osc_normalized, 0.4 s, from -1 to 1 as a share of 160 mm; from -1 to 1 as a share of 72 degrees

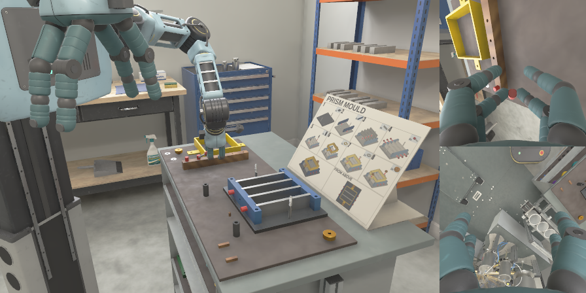R 429 -195 456, 0 0 -100, 0 100 0, 112, tips 19 -66 131, 19 66 131, -19 66 131, -19 -66 131. L 202 456 111, -33 49 -81, 51 -63 -59, 29, tips 18 23 131, 19 -23 131, -19 -13 129, -19 12 129. Base. Camera 709 -457 539, -44 82 -37, 89 46 -3

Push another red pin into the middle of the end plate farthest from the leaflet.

[0.000, 0.000, 0.000, 0.000, 0.000, 0.000, -1.00, 0.000, 0.000, 0.000, 0.000, 0.000, 0.000, 0.000, 0.000, 0.000, 0.000, 0.000, 0.000, 0.185, -0.251, -0.010, -0.185, 0.153, -0.482, 0.48, 0.000, 0.000, 0.000, 0.000, 0.000, 0.000, 0.000, 0.000, 0.000, 0.000, 0.000, 0.000, 0.000, 0.000, 0.000]
